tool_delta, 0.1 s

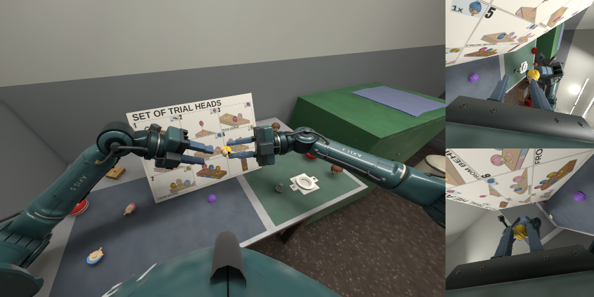R 26 297 334, -99 15 -2, 15 88 -45, 28. L -52 297 308, 80 52 29, 54 -84 -1, 43. Base. Camera 473, 0 66 75, 100 0 0

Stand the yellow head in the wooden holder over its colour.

R499502504494500460497 L500497503501499509500 B500500500
